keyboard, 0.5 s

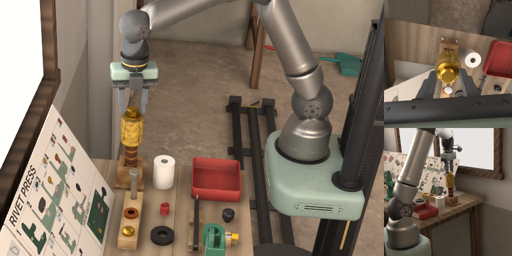R -82 841 1374, 0 100 0, 97 0 23, 42. Camera 1064, 4 54 84, 100 -8 0

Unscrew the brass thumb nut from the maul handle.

> e58
